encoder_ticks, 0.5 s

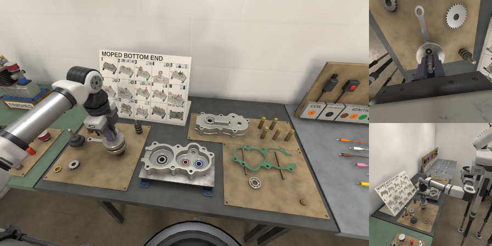R joints -94 97 83 106 82 95 78, 608 314 930, 0 0 -100, 100 -2 0, 17. Torso joints 595. Base. Camera 251 10 1388, 70 8 -71, 12 -99 0
980,3147,2997,3252,2979,3124,2938,17,595,0,0,2048

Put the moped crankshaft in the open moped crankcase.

985,3202,2929,3230,2908,3178,2936,0,595,0,0,2048
